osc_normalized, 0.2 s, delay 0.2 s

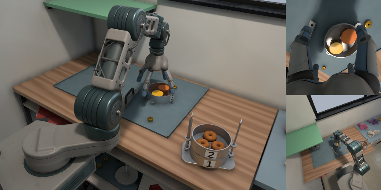R 622 -39 88, 0 0 -100, 0 -100 0, 160, tips 0 -93 158, 94 0 157, 0 92 158, -94 0 157. Base. Camera -223 -524 667, 70 46 -55, 56 -83 2

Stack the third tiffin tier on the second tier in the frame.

[0.021, -0.009, 0.003, 0.000, 0.000, 0.127, -0.97, 0.000, 0.016, 0.000, -0.016, 0.000, 0.001, 0.000, -0.016, -0.001, 0.017, 0.000, -0.001, 0.000, 0.000, 0.000]
